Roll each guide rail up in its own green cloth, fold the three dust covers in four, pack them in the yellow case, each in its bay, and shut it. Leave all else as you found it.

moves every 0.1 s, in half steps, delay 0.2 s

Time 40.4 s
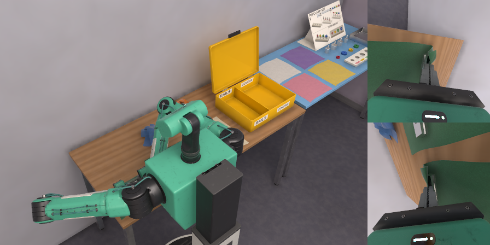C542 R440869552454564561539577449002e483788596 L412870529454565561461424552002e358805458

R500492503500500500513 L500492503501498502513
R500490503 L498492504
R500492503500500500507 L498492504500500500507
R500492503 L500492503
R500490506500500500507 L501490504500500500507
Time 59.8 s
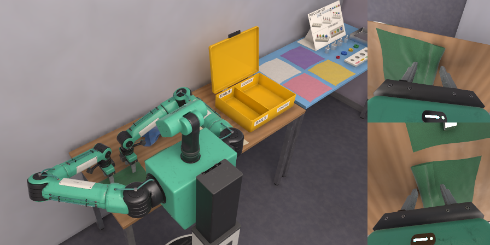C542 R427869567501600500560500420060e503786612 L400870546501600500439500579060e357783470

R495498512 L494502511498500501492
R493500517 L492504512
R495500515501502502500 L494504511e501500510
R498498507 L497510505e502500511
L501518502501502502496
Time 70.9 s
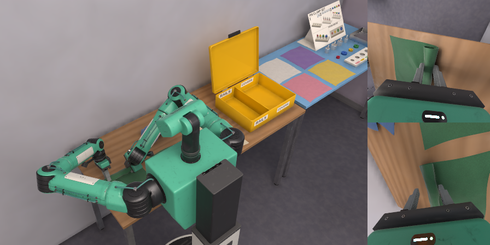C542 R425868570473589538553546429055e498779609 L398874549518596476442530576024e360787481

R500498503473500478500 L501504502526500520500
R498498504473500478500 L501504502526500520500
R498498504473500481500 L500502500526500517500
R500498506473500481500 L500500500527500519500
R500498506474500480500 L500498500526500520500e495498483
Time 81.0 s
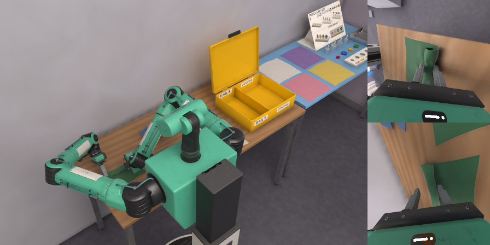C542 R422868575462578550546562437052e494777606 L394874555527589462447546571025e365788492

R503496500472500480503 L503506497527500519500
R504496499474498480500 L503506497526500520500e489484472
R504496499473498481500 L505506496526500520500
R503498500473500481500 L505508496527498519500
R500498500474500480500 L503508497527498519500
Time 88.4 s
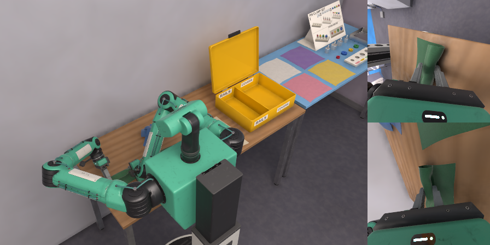C542 R427872569452562563537579451021e485780598 L400873547538579452452562563025e364789491

hold
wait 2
R497496508 L497496505
R492496515 L491496514501502502500
R489496518 L490498516
R489498518 L492498515500502500500
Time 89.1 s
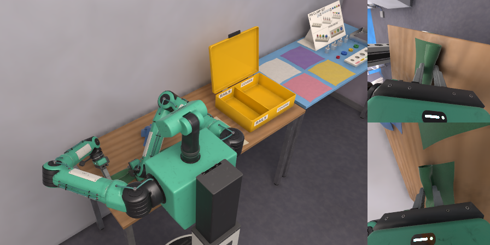C542 R425872570452562563537579451021e485779598 L399873548538579452452561563025e364789492

R489496518 L491498514
R489496518 L491498514
R489496518 L491496514
R489496518 L492496515
R489496518 L492498515500504500500
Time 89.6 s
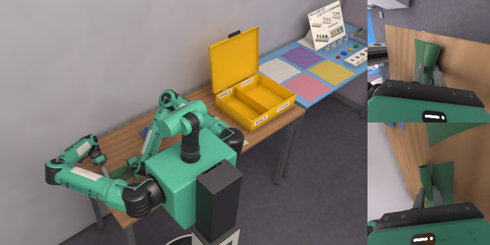C542 R422872575452562562538579451021e487779600 L395873553538579451452561563025e366790495

R490496516500502503500 L492498512
R494496511 L497496508
hold
L505498496
hold
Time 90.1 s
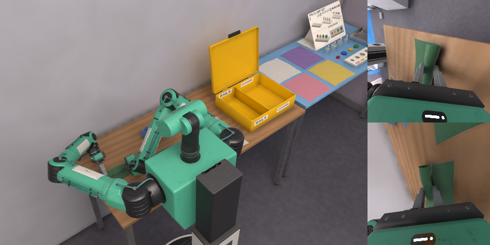C542 R419872578452562563537579451021e488779600 L393873556537579451452561563025e367791498

R501496502498502501510
R501496502498502501507
R501496502500502500506 L505498496
R503496497 L505498496
R506492495500502500507
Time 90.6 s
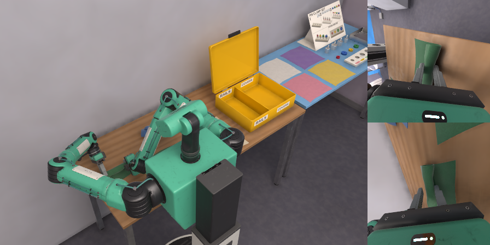C542 R419871578453562563537579451032e488778600 L393873556537579451452561563025e367791498

R509488492497502500500
R511486488492500497504e507484505
R509486489485500489500 L503498497508502506500e497486497
R509492492477500483505 L503500497519500515500
R506494498474500480500 L505500496524500519500
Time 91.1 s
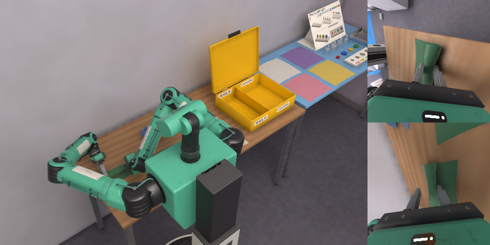C542 R421869576456568559540574445043e489775601 L393874555535581453452559565025e367789497

R504496499473500478504 L505500496526500517500
R503498497472500480500 L503502497527500519500
R503496497473500481503 L503502497527500519500
R503496500473500481500 L503502497526498520500
R503496500474500480500e516500512 L503502497526498520500e493482474
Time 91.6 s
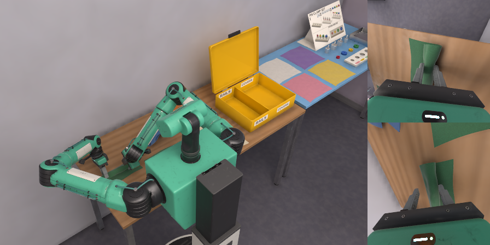C542 R421868575471588539552548429055e496772607 L394874554519595475444531577025e362783486

R503496500473500478500 L506504498526500517500
R501496502472500480500 L505502496526500517500
R501498502473500481500 L505502496524500519500
R503500500474500480500 L503500497524500519500
R501500502474500480500 L503498497526500520500e494494478
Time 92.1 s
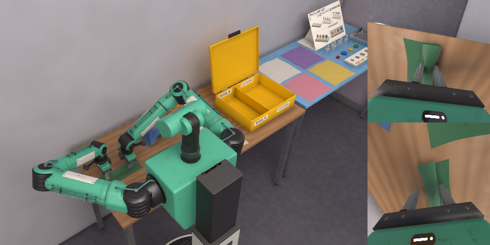C542 R421867575489598514558518421055e500774610 L394875554500600500441500580025e359779478

R503498500473500481500e498530501 L505496496526500520500
R503498500473500481500 L505494496524500519500
R503500500474500480500 L505494496526500517500
R503502500472500480500 L505496496527498519500
R502500499472500480500 L505494496526498520500
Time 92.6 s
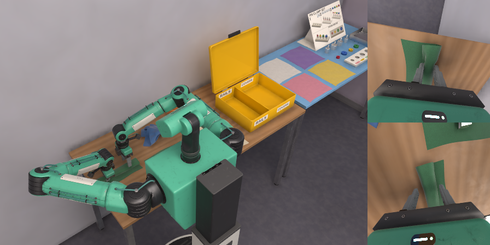C542 R421868576509599488559485420055e500783610 L395875553482595525444470577025e358779471

R503502497474500480500 L503494497526500520500e498518491
R503504497474500480497 L504494499526500520500
R506504498473500481500 L505494496526500520500
R507504496473500481500 L505494496527500519500
R505504496474500480500e469534468 L505492496527500519500
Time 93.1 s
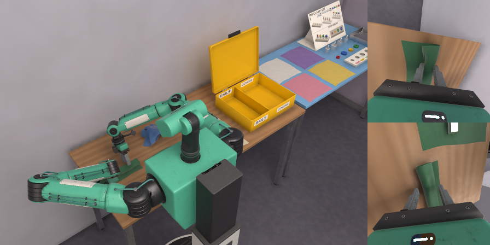C542 R421869575527589462553453429052e496794606 L395874552465581547452441565025e357786468

R506504495474500480493 L503492497526500520500
R508504493482500486500 L504492499518500514500
R509508492493500495493 L506494500508500506500
R511508491
R509506492500500500489
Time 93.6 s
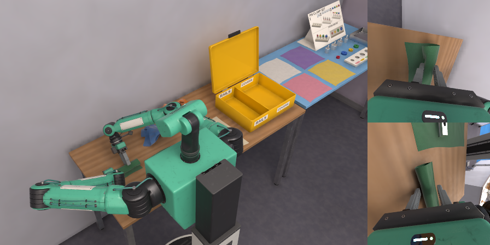C542 R422870574538575447545434440038e491801601 L396873552455566561461425553025e357794466

R505504496
R503502497
R503500500
R503498500501500502490
R503498500501500502490
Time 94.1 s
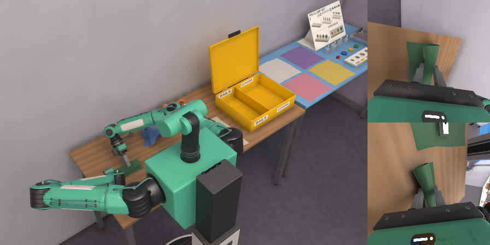C542 R423872573539575447545434440027e491802601 L396873552455566561461425553025e357794466

R504498499500500500490
R504498499500500500490
R504498499500500500490 L502496499
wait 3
R504498499502498499500 L498494501502496499510
R504498499502496499500 L498490504502496499512
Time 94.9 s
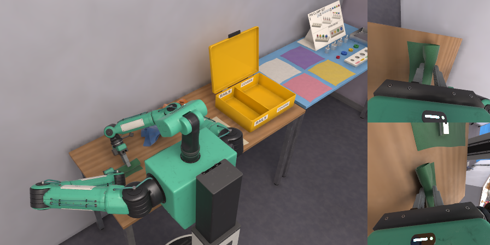C542 R423872573538575447545434439021e491802601 L396873552455566561462425553025e357794466

L502492499502496499500
L506490495502498499506
L511484491496500495500
R503496497503498503500 L511484488491500492503
R503498497511498509500 L509488492484500488500e498470501
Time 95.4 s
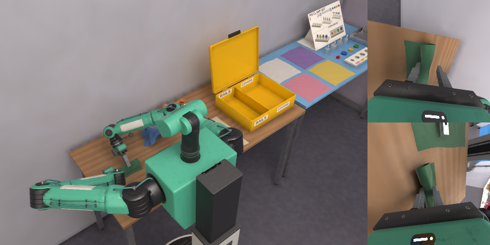C542 R423872573540575448545434440021e490802600 L396871551455566560459425552043e357792465

R506498498520500517500 L506494495478500484503e498460507
R506498498524500521500e521464527 L505496496477500483500
R504500499524500521500 L505496496477500483503
R504502499526500520500 L503496497477500483500
R504502499524500519500 L504498499477500483503
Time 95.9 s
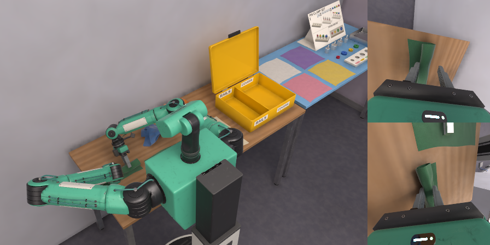C542 R424872572530587461553451431021e496794606 L397869550465581547450441564052e357783466

R503502497524500519500 L503496500477500483500
R503504497526500520500e511466509 L503496500477500483500
R504504499526502520500 L503496500477502483500
R504504499526502520500 L503496500477502483500
R503502500526500520500 L502498499477500483500
